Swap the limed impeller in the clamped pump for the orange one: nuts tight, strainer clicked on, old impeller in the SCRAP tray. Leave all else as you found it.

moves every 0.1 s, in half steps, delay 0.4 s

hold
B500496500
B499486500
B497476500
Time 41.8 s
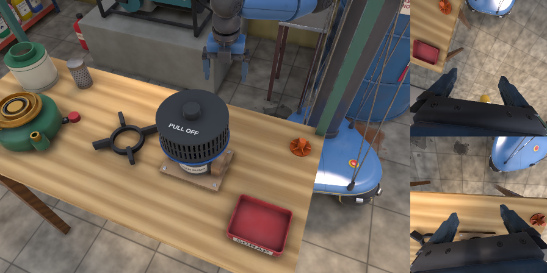C553 R508647415500600500599500485094e573610457 L603602317500600500599500485094e644568381

B497471500
B497474499
B498484499
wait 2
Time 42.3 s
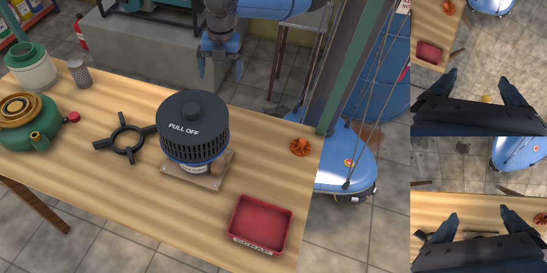C553 R503646417499600500599501485094e568610458 L597602318499600500599501485094e639568382

hold
L511500497
hold
hold
hold
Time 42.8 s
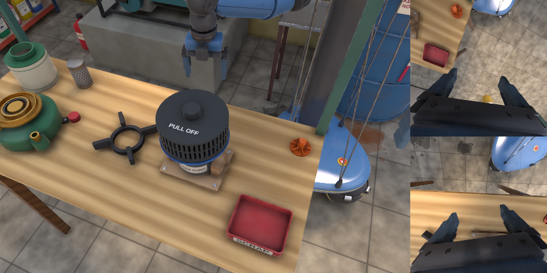C553 R495647419500600500599500485094e560610461 L590602321500600500599500485094e631568384

hold
hold
hold
R504492498 L504494498
R499484501e500484500 L499484501e500484500
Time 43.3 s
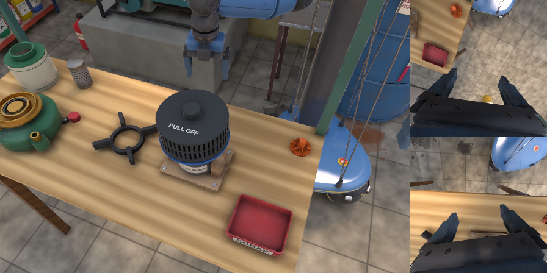C553 R495647419500600500599500485094e561610460 L589602321500600500599500485094e632568384

R496478502e500472500 L494476503e501474501
R497482503e501476501 L496478502e501478501
R501492501
hold
hold
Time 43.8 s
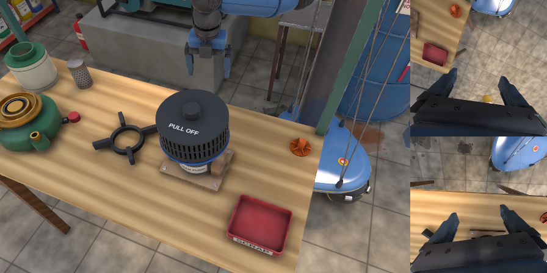C553 R496644418500600500599500485094e561609460 L591599320500600500599500485094e632566384

hold
hold
R497482497497504503479
R495462490493510507500
R496444472486514512500
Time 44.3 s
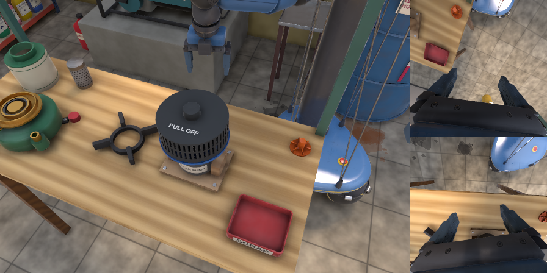C553 R496643419500600500599500485094e561606460 L590597320500600500599500485094e632563384

R494434451482518513500
R492434432482522513500
R492440418483522509500
R492446410485522505500
R492454407484522502500
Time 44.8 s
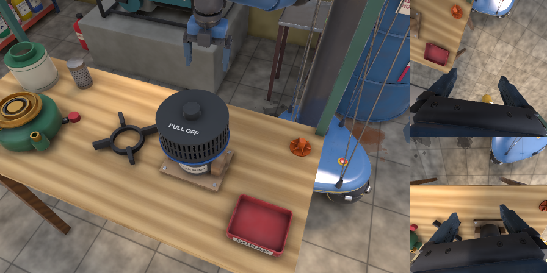C553 R495634414493600493597505477085e561606460 L590597320500600500599500485094e632563384

R490460405487522499500
R492464404489522498500
R493468405487522499500
R493472411486520503500
R495484432489516503500
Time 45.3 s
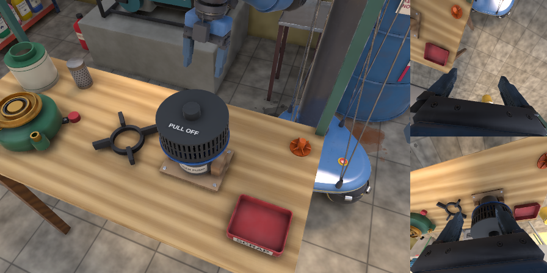C553 R493619391484597481589506455073e553604451 L590597320500600500599500485094e632563384

R496498455490512502500
R498502479
hold
hold
hold
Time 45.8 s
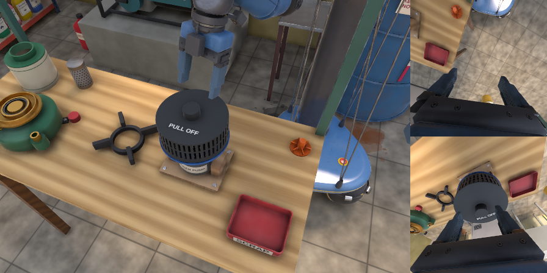C553 R491612368480595475580501440073e545599437 L590597320500600500599500485094e632563384

R500500500
hold
hold
hold
hold
hold
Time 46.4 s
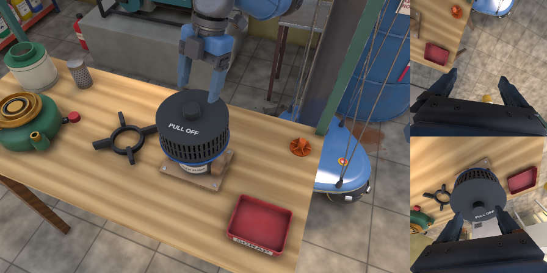C553 R491613366479594473579500438073e545598436 L590597320500600500599500485094e632563384

R500498503
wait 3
R490520490500500500486
R482540481
R481548477
R484544479
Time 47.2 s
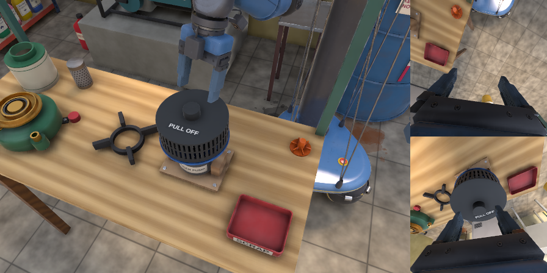C553 R491613367479594473579500439073e545598436 L590597320500600500599500485094e632563384

R490526488
hold
hold
R501498501499500501460
R501500501500500500460
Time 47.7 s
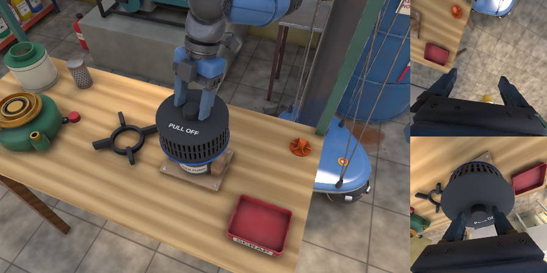C553 R487623362479594474579500439059e545598436 L590597320500600500599500485094e632563384

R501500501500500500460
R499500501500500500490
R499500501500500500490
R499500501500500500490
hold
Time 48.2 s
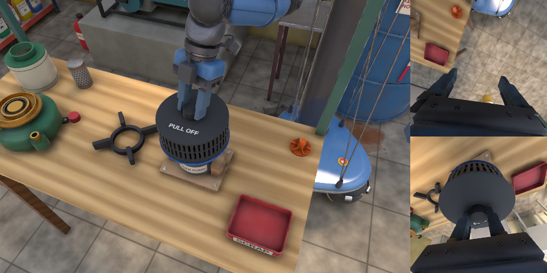C553 R487623361479594473579500439037e545598435 L590597320500600500599500485094e632563384

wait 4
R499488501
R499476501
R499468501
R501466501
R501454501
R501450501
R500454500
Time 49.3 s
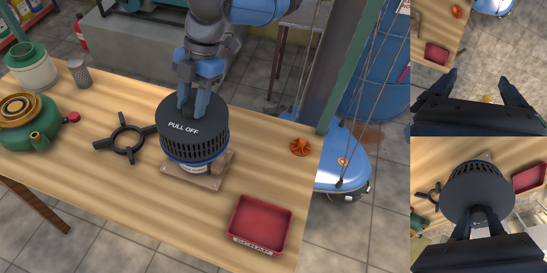C553 R486622361479594473579500439037e544598435 L590597320500600500599500485094e632563384

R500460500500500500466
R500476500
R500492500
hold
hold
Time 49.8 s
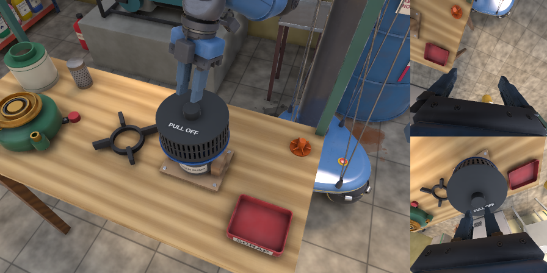C553 R486609362479594473579500439027e541595431 L590597320500600500599500485094e632563384

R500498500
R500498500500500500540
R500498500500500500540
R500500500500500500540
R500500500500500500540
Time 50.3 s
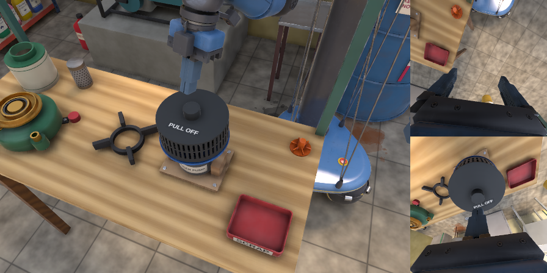C553 R486607362479594473579500439000e540595430 L590597320500600500599500485094e632563384

R501500501500500500540
R501498501500500500540
R501498501500500500531
hold
R500500500
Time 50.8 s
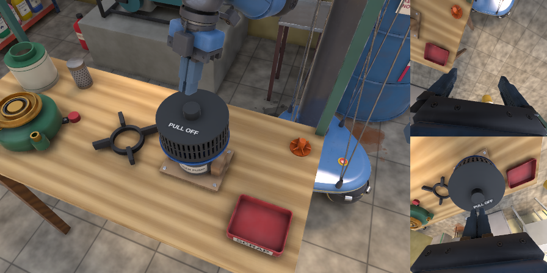C553 R486606361479594473579500439006e540595430 L590597320500600500599500485094e632563384

hold
R500504500
R500520500
R501538501
R501550501
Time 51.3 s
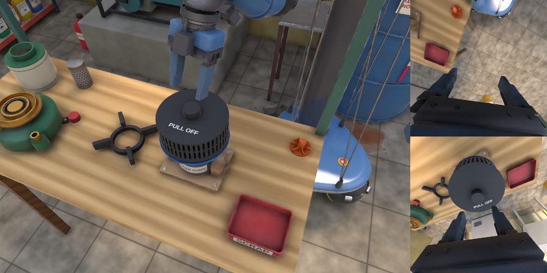C553 R486606361479594473579500439059e540595430 L590597320500600500599500485094e632563384

R503554500
R503550500
R503544500
R500526500
hold
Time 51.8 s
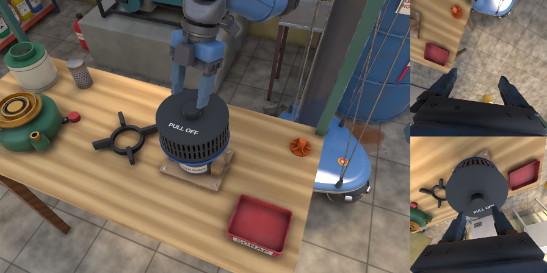C553 R487614361479594473579500439059e542596433 L590597320500600500599500485094e632563384

hold
R501498501500500500460
R501498501500500500460
R500498500500500500460
R500500500
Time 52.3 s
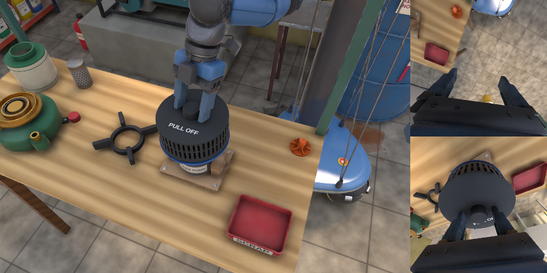C553 R487623361479594473579500439059e545598436 L590597320500600500599500485094e632563384

hold
R501500501500500500460
R501498501500500500490
R500498500500500500490
R500498500500500500490
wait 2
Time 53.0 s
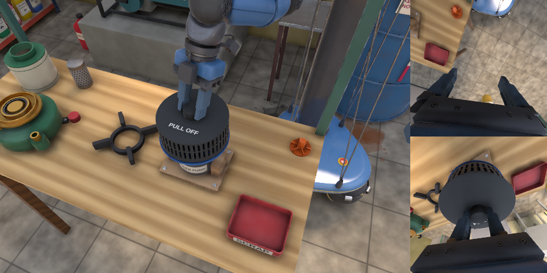C553 R487623361479594473579500439037e545598436 L590597320500600500599500485094e632563384

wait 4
R503498500
hold
hold
R501486499
R503476500
R503468500
R501464501
R500456500
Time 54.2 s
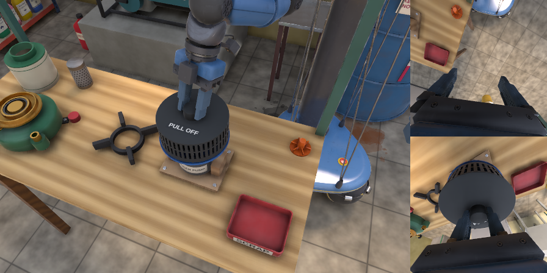C553 R487623361479594473579500439037e545598436 L590597320500600500599500485094e632563384

R500450500
R501450501
R501456501
R501474501
hold
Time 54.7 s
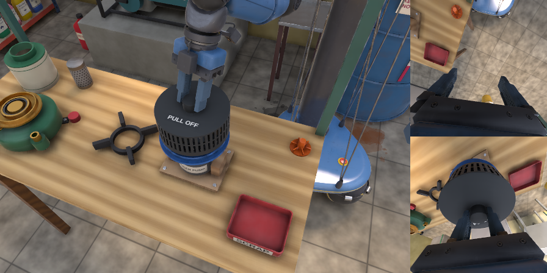C553 R487616361479594473579500439037e543597433 L590597320500600500599500485094e632563384

hold
hold
hold
hold
hold
